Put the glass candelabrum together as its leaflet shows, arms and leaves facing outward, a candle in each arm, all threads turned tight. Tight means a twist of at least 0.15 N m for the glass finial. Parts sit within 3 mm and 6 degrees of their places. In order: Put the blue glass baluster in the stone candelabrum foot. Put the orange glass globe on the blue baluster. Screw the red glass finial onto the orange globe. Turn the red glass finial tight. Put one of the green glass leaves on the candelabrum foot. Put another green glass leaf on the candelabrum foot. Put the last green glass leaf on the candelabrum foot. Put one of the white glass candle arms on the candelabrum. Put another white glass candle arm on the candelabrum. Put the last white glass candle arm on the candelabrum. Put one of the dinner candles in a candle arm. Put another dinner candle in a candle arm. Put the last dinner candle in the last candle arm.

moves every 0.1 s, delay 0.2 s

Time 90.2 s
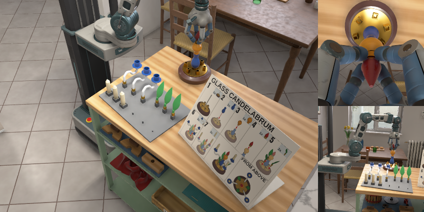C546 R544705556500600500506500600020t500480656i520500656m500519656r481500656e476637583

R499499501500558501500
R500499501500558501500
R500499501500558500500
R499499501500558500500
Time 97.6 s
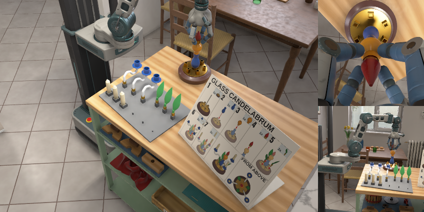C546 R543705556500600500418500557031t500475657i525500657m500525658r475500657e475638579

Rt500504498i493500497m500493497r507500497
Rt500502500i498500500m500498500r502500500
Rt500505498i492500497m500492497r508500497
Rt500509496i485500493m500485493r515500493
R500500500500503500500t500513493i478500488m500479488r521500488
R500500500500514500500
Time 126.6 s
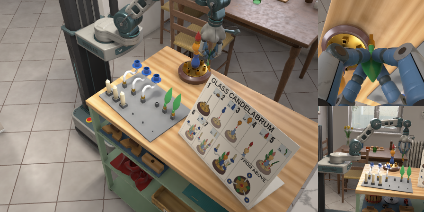C546 R557712536496600501414498450012t500485657i515500657m500516657r485500658e496653568

R505503514503503504500
R508503519503502505500
R503505522504503510500
R500509530504503515500
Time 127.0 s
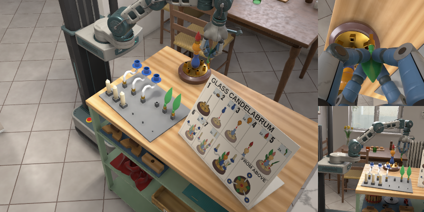C546 R557712539490599504412493453012t500485657i515500657m500516657r485500658e499657566

R502512529502502513500
R501513516501501507500t500505498m499491496
R498508503m499491496
Rm499491496
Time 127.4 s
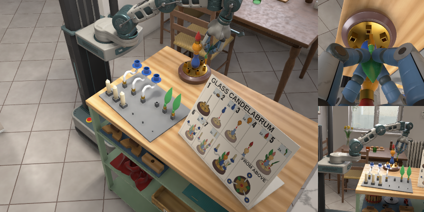C546 R558715551474596509412481456012t500485657i515500657m500516657r485500658e508663571

Rm499492496
Rm499492496
Rm499492495
R500501499m499492495
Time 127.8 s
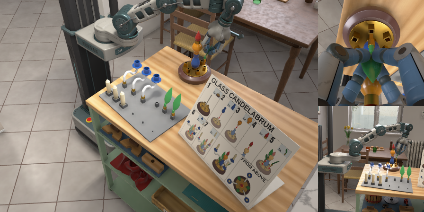C546 R558717551472596510413479456011t500485657i515500657m500516657r485500658e509664571

R500504499500499500500m499492496
R500507499t500504498i493499497m499493497r509499496
R501507500500499500500i495500498m499495498r507500497
R501506500m499495497
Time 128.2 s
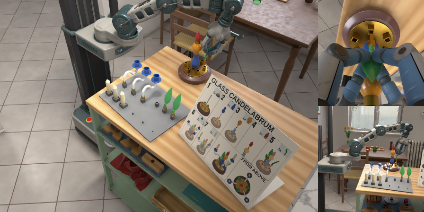C546 R558718551472596510413479456011t500485657i515500657m500516657r485500658e509664571

R501506500m499494497
R502507499i495500497m499494497
R503509499m499494497
R503510499m499494497
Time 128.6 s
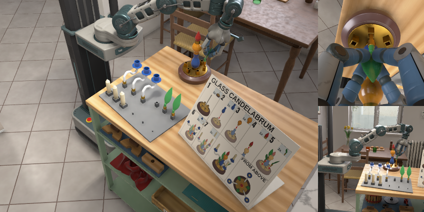C546 R558721551472596510413479455012t500485657i516500657m500516657r485500658e509665571

R502510500m499494497r508500496
R501508500m499495497
Rm499495497
Rm499495498
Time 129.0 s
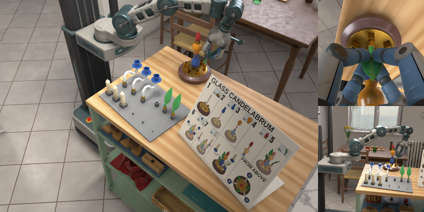C546 R559726551472596510413479455012t500485657i516500657m500516657r485500658e510667570

Ri493499497m499494498
Rt500505498m499493498r509499496
Rt500504498m499494497r508500496
Rt500502499i498500499m500498499r503500499
Rt500499500i501500500m500501500r499500500
Rt500497500i503500500m500503500r497500500
Rt500495500i505500500m500505500r495500500
Rt500491500i509500500m500510500r490500500
hold
